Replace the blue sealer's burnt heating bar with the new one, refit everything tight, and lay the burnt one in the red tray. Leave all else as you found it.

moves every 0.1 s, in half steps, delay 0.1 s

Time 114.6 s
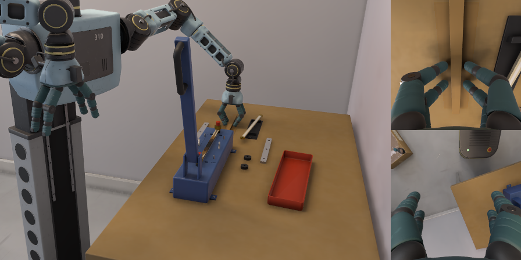C523 R432584463500600500557500582112t519434631i519566631m481566631r481434631e356525452 L540655651500600500597500474025t519521631i519480631m481479631r481521631e481553662

L495402494e461468513
L492384484
L488384462499500502500
L478394435
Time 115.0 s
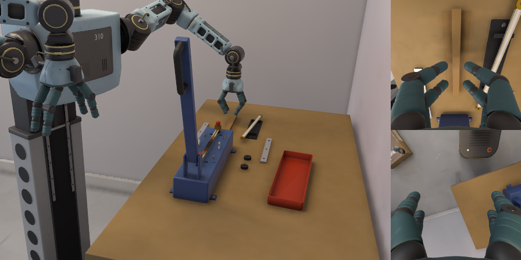C523 R432584463500600500557500582112t519434631i519566631m481566631r481434631e356525452 L540643650500600500597500474025t519521631i519479631m481479631r481521631e475547664

L471420407496500502500
L465450385496500502500
L461476370495500504500
L457490362495502504500e529522494
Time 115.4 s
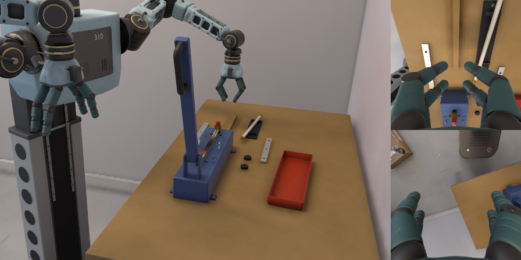C523 R432584463500600500557500582112t519434631i519566631m481566631r481434631e357525452 L536625635500600499597500474025t519521631i519479631m481479631r481521631e470542665

L457496359493500502500
L457498359
L457502362494500501500
L459508363493500502500
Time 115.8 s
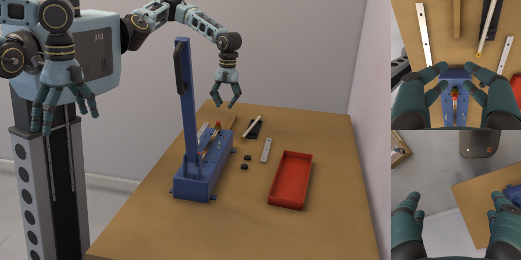C523 R432584463500600500557500582112t519434631i519566631m481566631r481434631e357525452 L529624611499600497597500474025t519521631i519479631m481479631r481521631e476546663

L463520381
L472534410
L481540444
L488538472
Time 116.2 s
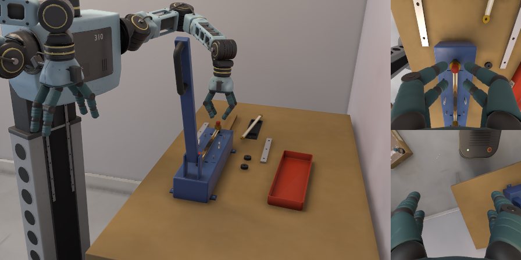C523 R432584463500600500557500582112t519434631i519566631m481566631r481434631e356525452 L523627590498600495597500474025t519521631i519479631m481479631r481521631e488556658

L493526490
hold
L497504500
hold
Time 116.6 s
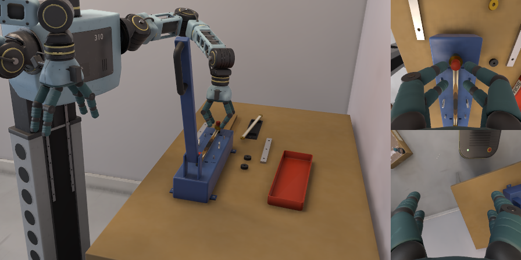C523 R432584463500600500557500583112t519434631i519566631m481566631r481434631e356525452 L522633586498600494597501474025t519521631i519479631m481479631r481521631e491559657

hold
Lt500496500i500504500m500505500r500495500
L497500500
Lt500496500i500504500
Lt500496500i500504500m500505500r500495500
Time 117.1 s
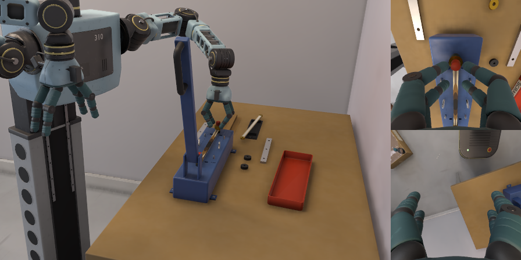C523 R432584463500600500557500582112t519434631i519566631m481566631r481434631e356525452 L522633586498600494597500474020t519518631i519482631m481482631r481518631e491559657

Lt500496500i500504500m500505500
Lt500496500i500504500m500505500r500495500
Lt500501500i500499500m500505500r500495500
Li500499500m500505500r500495500
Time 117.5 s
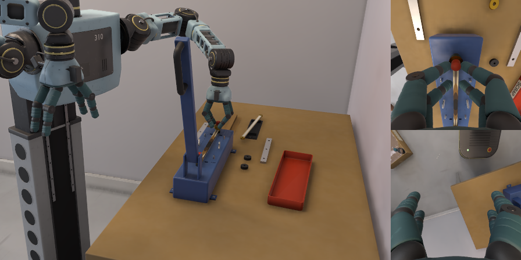C523 R432584463500600500557500582112t519434631i519566631m481566631r481434631e356525452 L522633586498600494597500474013t519514631i519485631m481487631r481513631e491559657

Lm500505500r500495500
Lm500505500r500495500
Lm500503500r500497500
Lt500494498i500510497m500508496r500492496
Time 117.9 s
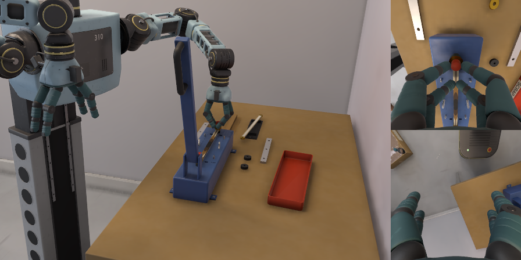C523 R432584463500600500557500582112t519434631i519566631m481566631r481434631e356525452 L522633586498600494597500474015t519516631i519484631m481493631r481507631e491559657

L498496499t500496500i500505500m500503500r500497500
L498494499t500501500i500501500m500502499r500498499
L500490500t500495498i500510496m500511495r500489495
L499490502t500488495i500519491m500520489r500480489
L499490502t500485494i500524488m500524486r500476486
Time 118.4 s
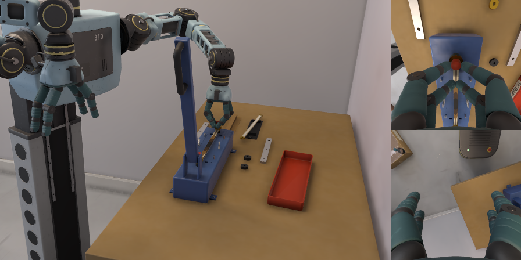C523 R432584463500600500557500582112t519434631i519566631m481566631r481434631e356525452 L522632586498600494597501474013t519515631i519486631m481494631r481506631e491559657

L497488500t500487494m500523486r500477486
Lt500487494i500524487m500524486r500477486
hold
hold
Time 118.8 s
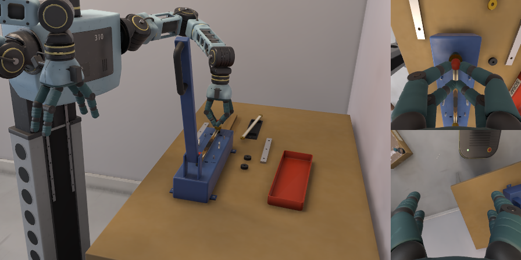C523 R432584463500600500557500582112t519434631i519566631m481566631r481434631e356525452 L522631586498600494597500474009t519512630i519487631m481495631r481505631e490559657

Li500523488
hold
L499498502t500488495i500522489m500522487r500478487
L500486500t500489496i500519491m500520489r500480489
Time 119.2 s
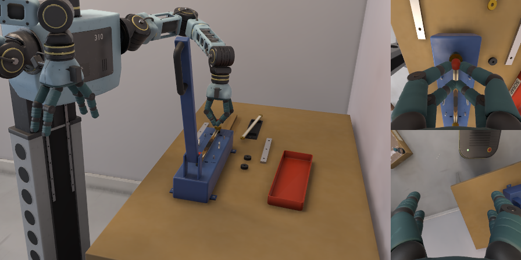C523 R432584463500600500557500582112t519434631i519566631m481566631r481434631e356525452 L522631586498600494597500474009t519513630i519487631m481495631r481505631e490559657

L507474500t500491496i500517492m500518490r500482490
L530468500t500491497i500516493m500517492r500483492
L560470499t500492497i500515493m500516492r500484492
L596484498m500515492r500485492
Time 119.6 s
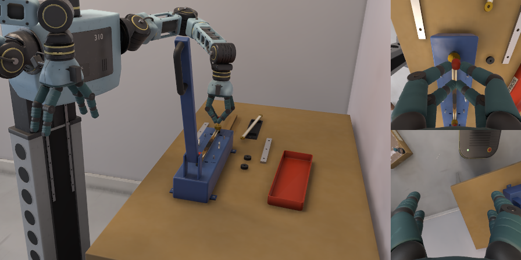C523 R432584463500600500557500583112t519434631i519566631m481566631r481434631e356525452 L524627586498600494597500474010t519513630i519487631m481495631r481505631e490559657

L618506497498500499500t500492497i500514494m500515492r500485492
L618540497
L601574497i500513495m500514493r500486493
L568606498
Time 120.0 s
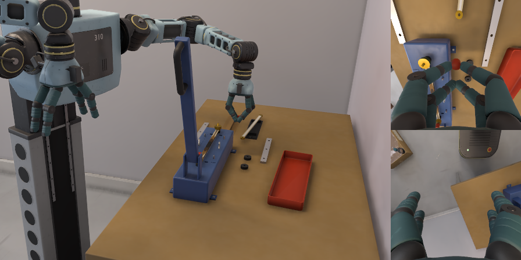C523 R432584463500600500557500582112t519434631i519566631m481566631r481434631e356525452 L542628586497600493596501474010t519513630i519487631m481495631r481506631e497567650

L540622500t500493497
L516616502i500513494
L503598502t500493498
L497568500e504518488
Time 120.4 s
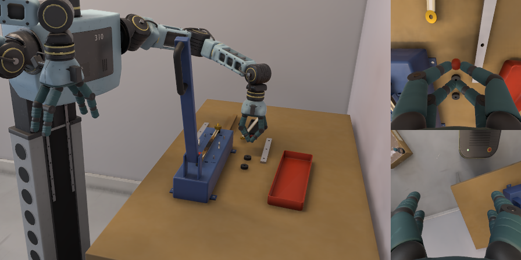C523 R432584463500600500557500583112t519434631i519566631m481566631r481434631e356525452 L552647585497600493596501474010t519513630i519487631m481495631r481506631e502576643

L497542500
hold
L497506500
hold
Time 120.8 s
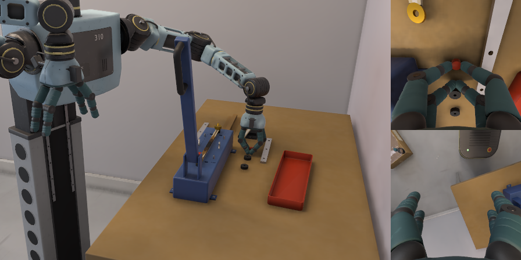C523 R432584463500600500557500582112t519434631i519566631m481566631r481434631e356525452 L552656585498600493596500474010t519514631i519487630m481495631r481506631e502578642

hold
hold
Lt500494498i500509497m500510495r500490495
Lt500498499i500503499m500504498r500496498
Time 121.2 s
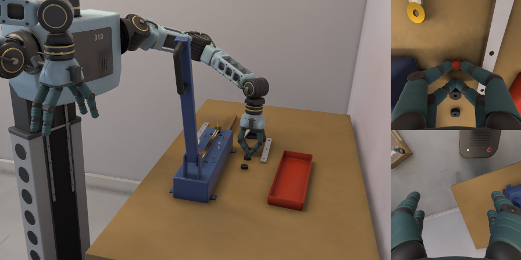C523 R432584463500600500557500582112t519434631i519566631m481566631r481434631e356525452 L552656585498600493596500474010t519514631i519487630m481495631r481506631e502578642

Lt500501500i500499500m500499500r500501500
Lt500503500i500497500m500497500r500503500
Lt500505500i500496500m500495500r500505500
Lt500510500i500491500m500486500r500513500
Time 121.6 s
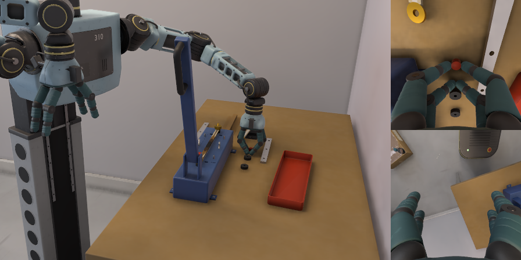C523 R432584463500600500557500582112t519434631i519566631m481566631r481434631e356525452 L552657586498600493596500474015t519516631i519485631m481492631r481508631e502578642

Lt500506500i500489500r500512500
Lt500501500i500489500
Li500492500
hold
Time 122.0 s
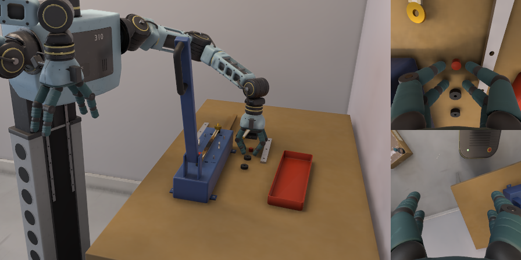C523 R432584463500600500557500582112t519434631i519566631m481566631r481434631e356525452 L552657585498600493596500474031t519523631i519476631m481480632r481519631e502578642

hold
Li500499500
Li500503500
Li500504500
L499496502i500504500
L499486502i500504500
